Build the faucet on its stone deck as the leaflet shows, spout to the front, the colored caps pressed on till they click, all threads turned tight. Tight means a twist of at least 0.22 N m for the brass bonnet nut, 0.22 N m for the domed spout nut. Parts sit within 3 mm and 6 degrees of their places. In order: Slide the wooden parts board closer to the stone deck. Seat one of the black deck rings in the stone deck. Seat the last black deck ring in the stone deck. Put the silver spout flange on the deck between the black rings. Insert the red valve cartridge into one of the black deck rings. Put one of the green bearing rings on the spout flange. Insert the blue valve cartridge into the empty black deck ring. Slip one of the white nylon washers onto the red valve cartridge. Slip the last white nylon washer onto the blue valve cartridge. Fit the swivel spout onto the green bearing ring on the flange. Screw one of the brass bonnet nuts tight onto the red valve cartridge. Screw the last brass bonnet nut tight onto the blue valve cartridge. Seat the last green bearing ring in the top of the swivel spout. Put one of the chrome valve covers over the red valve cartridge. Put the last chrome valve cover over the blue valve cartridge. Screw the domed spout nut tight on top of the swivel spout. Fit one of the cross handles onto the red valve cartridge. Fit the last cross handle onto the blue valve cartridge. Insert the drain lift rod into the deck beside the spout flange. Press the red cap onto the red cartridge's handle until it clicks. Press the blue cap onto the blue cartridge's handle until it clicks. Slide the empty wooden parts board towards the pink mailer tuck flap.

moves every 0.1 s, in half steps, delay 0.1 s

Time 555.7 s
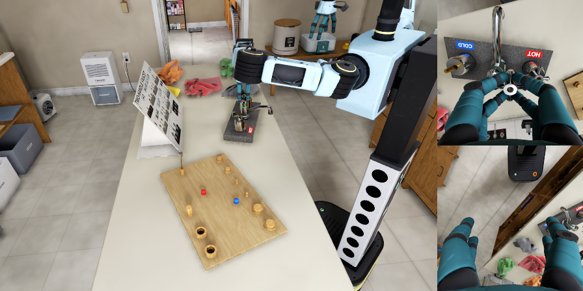C537 R608599584500600500430500429112t519434631i519566631m481566631r481434631e684551589 L518651540500600499488499401003t518510630i519491630m481490631r481510631e517585462

L533484648503514500500
L529490637503514500500
L523512608
L517534577501508502500
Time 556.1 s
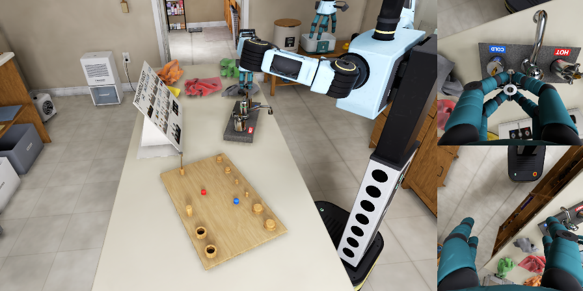C537 R608599585500600500430500429112t519434631i519566631m481566631r481434631e684550589 L522649563501600499480499402003t518510630i519491630m481490631r481510631e523585485

L511540541
L505534519
L501520504e506506508
L500512500e504502505
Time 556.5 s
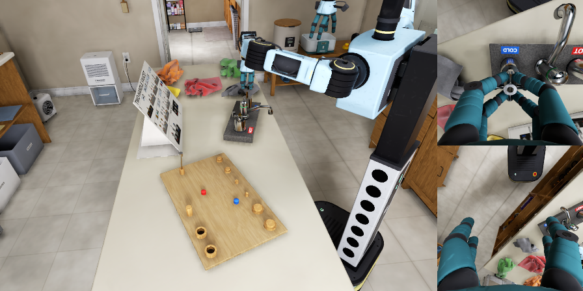C537 R608599585500600500430500429112t519434631i519566631m481566631r481434631e684551589 L524654571500600499478499402003t518510630i519491630m481490631r481510631e528589495

Le503500503
hold
hold
hold
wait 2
